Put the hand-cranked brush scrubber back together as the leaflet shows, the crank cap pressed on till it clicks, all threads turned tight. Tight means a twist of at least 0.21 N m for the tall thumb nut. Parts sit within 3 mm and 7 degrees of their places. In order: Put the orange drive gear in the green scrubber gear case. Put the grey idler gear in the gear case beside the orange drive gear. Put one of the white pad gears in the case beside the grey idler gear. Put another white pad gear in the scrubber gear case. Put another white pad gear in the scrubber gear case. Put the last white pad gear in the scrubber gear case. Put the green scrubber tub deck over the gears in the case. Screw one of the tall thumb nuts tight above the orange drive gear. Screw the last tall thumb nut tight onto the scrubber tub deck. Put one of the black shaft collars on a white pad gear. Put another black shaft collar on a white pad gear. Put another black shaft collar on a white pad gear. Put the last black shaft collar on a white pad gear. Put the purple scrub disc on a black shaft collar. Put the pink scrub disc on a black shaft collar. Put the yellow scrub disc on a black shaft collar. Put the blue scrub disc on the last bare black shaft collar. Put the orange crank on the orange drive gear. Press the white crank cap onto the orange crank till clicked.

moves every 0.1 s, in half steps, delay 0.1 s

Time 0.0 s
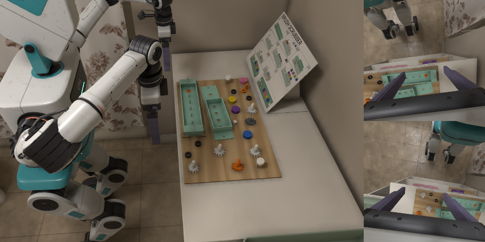C547 R476665396500600500491500600128e435610335 L479684508500600500491500600128e420629553

hold
B500500496
B500500485
B500500470
R500500497 B500500457
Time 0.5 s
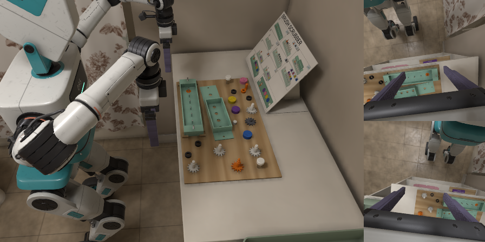C547 R474665392500600500496500600128e430610332 L482684503500600500496500600128e425629551

L502500496 B500500445
R499500498 B500500436
R499500498 B500500431
B500500429
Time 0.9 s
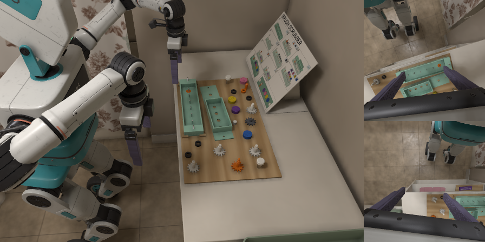C547 R464665373500600500515500599128e410610323 L493684481500600500514500599128e446629539

B500500429
B500500433
B500500440
B500500450
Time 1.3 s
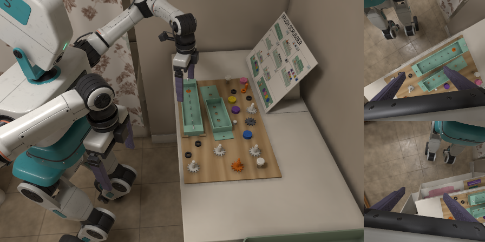C547 R450665356500600500534500594128e387610317 L500684455500600500534500594128e466629521

B500500462
R501500502 B500500476
L500500503 B501500490
R503500503 B509500499
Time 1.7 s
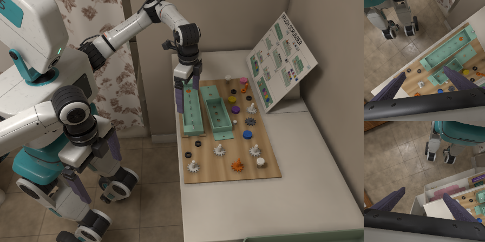C547 R444665350500600500542500591128e378610317 L501684445500600500542500591128e473629514

B524500501
L504502499 B539500500
B549500499
B553500500
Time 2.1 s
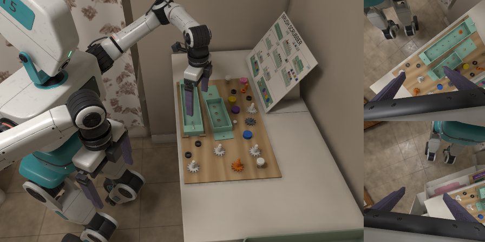C547 R458665344500600500542500591128e392610311 L515684439500600500542500591128e486629508

B549500500
B539500500
B524500499
hold
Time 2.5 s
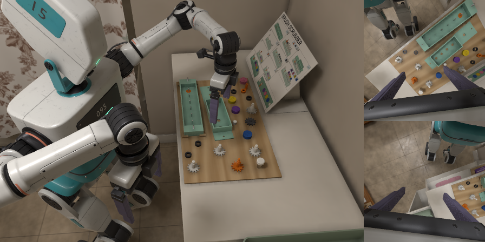C547 R474665336500600500542500591128e408610303 L532684432500600500542500591128e503629500

hold
B500500500
L502500499500498500500
L506504495500494500500
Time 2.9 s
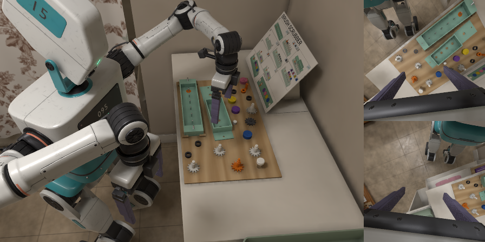C547 R474665336500600500542500591128e408610303 L532684432500600500541500591128e503629500

L505504493500486500500
L506504492500478500500
L511510485500470500500
L514512480500460500500
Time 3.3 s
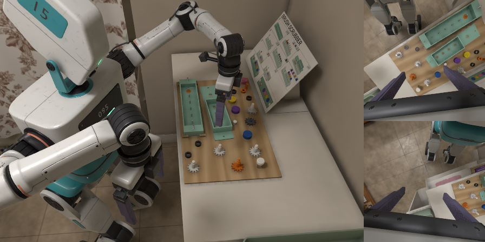C547 R474665336500600500542500591128e408610303 L533685430500600500526500597128e504629498

L516514478500452500500e513506475
L518516474500448500500e516512473
L519520470500442500500e515510471
L521522469500436500500e514508470
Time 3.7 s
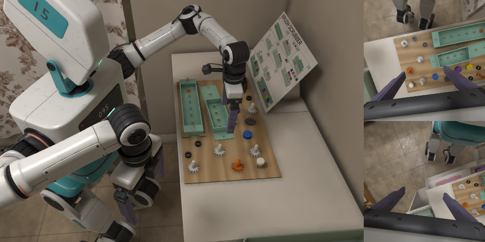C547 R474665336500600500542500591128e408610303 L537689424499600500486500599128e507630492

L521524469502434499500e514510467
L521524466500432497500e514510467
L520526465499430498500e514512467
L518528463499430498500e512514465
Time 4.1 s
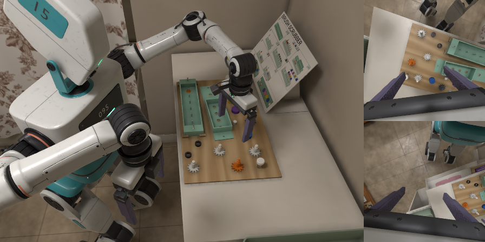C547 R474665336500600500542500591128e408610303 L541694416500600501439499579128e510632484

L517530464499432498500e511514467
L515528466499434498500e509514468
L514526470500436500500e509514468
L512526471500442500500e508516472
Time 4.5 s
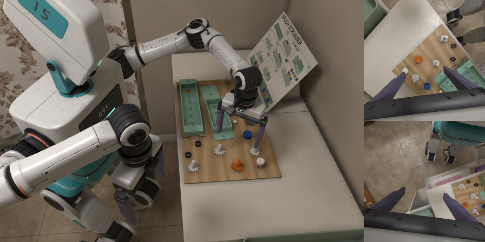C547 R474665336500600500542500591128e408610303 L544700410500600500411499545128e512635478

L511526472499448498500e508514472
L508522475499454498500e504512480
L506518479499462498500e504510483
L504514483499470498500e502508487
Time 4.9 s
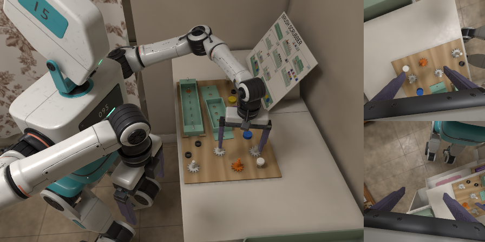C547 R474665336500600500542500591128e408610303 L546705404500600500400500505128e513638471

L504512489500478500500e502510490
L503508495500486500500e502506493
hold
hold
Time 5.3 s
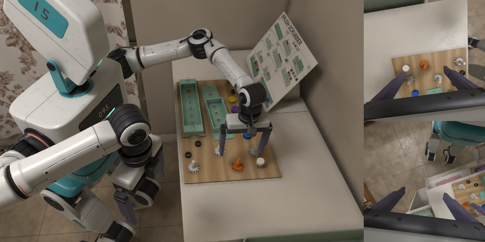C547 R474665336500600500542500591128e408610303 L547707402500600500400500493128e514639469

L499510498500500500460
L499522498500500500460
L500528500500498500460
L498526501
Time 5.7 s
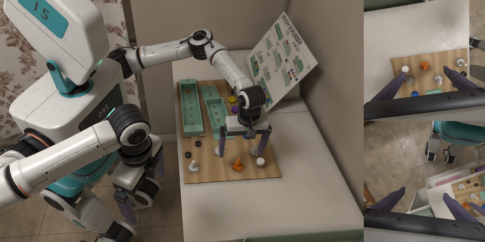C547 R474665336500600500542500591128e408610303 L547711402500600500400500492112e514641469

L500518500500500500460
L500510500499500498460
L500504500499500498463
L500502500500500500500
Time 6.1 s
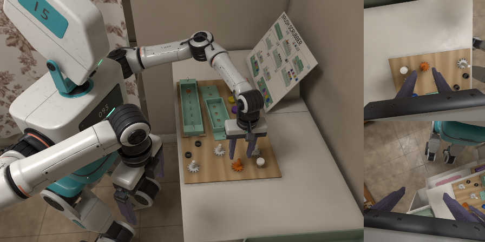C547 R474665336500600500542500591128e408610303 L547714402501600500400501492034e514642470

hold
hold
hold
L500508500
L499516498
